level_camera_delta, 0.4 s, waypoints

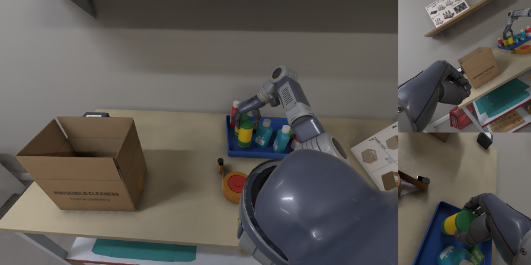R 202 492 611, 12 99 -4, -96 12 26, 48, tips 16 17 124, 21 79 126, 4 81 125, -12 75 121, -27 75 109. L -500 278 -71, 29 86 41, -15 47 -87, 0, tips 15 -41 123, 22 -51 125, 5 -49 125, -13 -51 122, -28 -53 109. Base. Head -45 41. Camera 630, 0 65 76, 100 0 0

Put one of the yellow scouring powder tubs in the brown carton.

R439427480506494500486t500509499i500493499m500493499r500500501l500500500 L500500499500500500500t500498499i499503499m500501500r500500500l500500500 B500500500 E500500
